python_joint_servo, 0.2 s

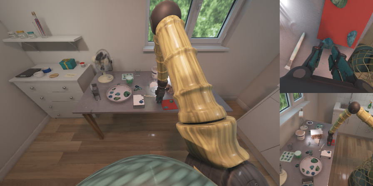R joints 126 8 -23 108 39 -24 52, 649 -477 796, 0 0 -100, -95 32 0, 26. Torso joints 633. Base. Head -24 42. Camera 127 -35 1489, 68 -30 -67, -41 -91 0
arm.servo_j([2.198, 0.139, -0.410, 1.878, 0.674, -0.417, 0.908])
arm.gripper.move(0.026)
torso.move(0.633)
base.move(0.000, 0.000, 0.000)
head.move(-0.418, 0.732)

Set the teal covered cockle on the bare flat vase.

arm.servo_j([2.187, 0.144, -0.405, 1.872, 0.675, -0.410, 0.906])
arm.gripper.move(0.054)
